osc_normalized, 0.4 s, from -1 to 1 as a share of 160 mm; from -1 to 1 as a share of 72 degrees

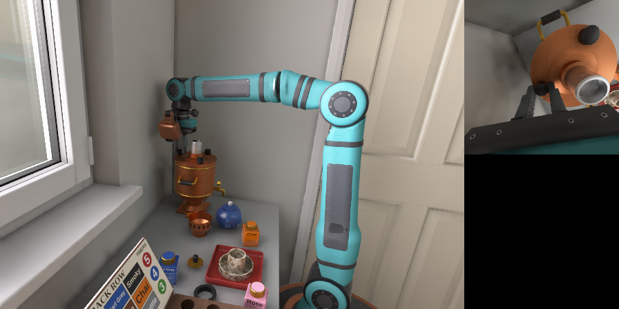R 666 93 244, 0 0 -100, -95 -31 0, 25. Camera -66 806 558, 54 -79 -30, -81 -58 8

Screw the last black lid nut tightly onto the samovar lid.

[-0.001, 0.002, 0.000, 0.000, 0.000, -0.171, 0.37]
